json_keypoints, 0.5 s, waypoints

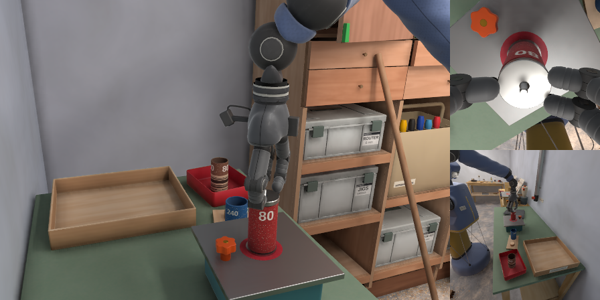R 698 -1 1017, 0 0 -100, -27 -96 0, 43, tips 0 -36 158, 15 30 160, -15 30 160. Camera 727 656 1338, 7 -94 -34, -100 -8 2
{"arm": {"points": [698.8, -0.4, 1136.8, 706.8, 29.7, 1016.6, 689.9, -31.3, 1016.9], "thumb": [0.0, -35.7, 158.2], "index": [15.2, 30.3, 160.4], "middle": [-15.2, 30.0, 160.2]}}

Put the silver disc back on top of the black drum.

{"arm": {"points": [698.8, -0.4, 1140.8, 707.1, 30.8, 1020.6, 689.7, -32.3, 1020.9], "thumb": [0.0, -37.5, 160.4], "index": [15.2, 32.4, 160.5], "middle": [-15.2, 32.1, 160.6]}}
